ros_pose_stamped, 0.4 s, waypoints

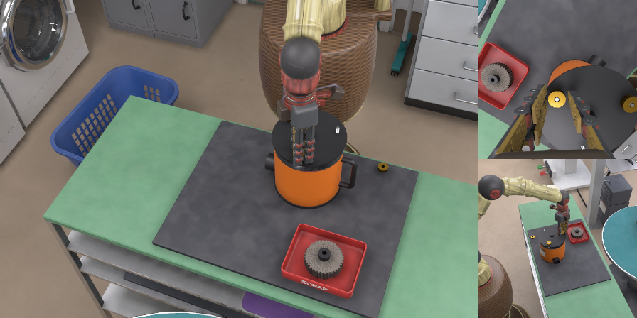R 606 -35 1080, 0 0 -100, -94 -35 0, 35. Base. Camera 1472 -16 2124, -62 -12 -78, -10 99 -7
pose: {position: {x: 0.6063, y: -0.0350, z: 1.0800}, orientation: {x: -0.821, y: 0.571, z: 0.001, w: 0.002}}
gripper: {position: 0.0348}
base: {forward: 0.0000, left: 0.0000, turn_left: 0.000}

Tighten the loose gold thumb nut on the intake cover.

pose: {position: {x: 0.6069, y: -0.0355, z: 1.0803}, orientation: {x: -0.989, y: 0.150, z: -0.001, w: 0.003}}
base: {forward: 0.0004, left: 0.0001, turn_left: 0.000}
